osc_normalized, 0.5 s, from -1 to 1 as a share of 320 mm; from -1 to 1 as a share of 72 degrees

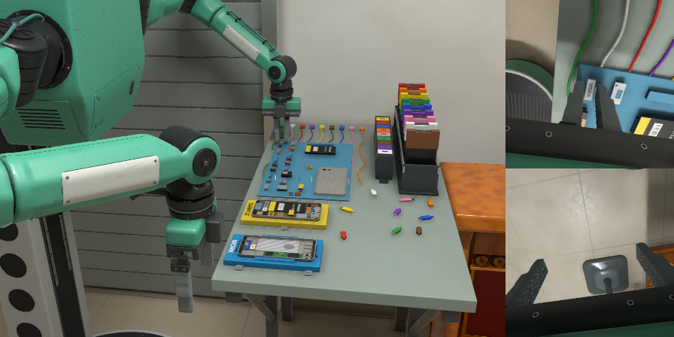R 394 -359 149, 0 0 -100, 0 100 0, 110. L 400 553 29, 0 0 -100, 100 1 0, 15. Base. Camera 626 -1062 666, -18 89 -41, 98 18 -3

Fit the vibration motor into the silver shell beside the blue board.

[0.000, 0.000, 0.000, 0.000, 0.000, 0.000, -1.00, 0.002, 0.000, -0.008, 0.000, 0.000, 0.000, 0.80, 0.000, 0.000, 0.000]
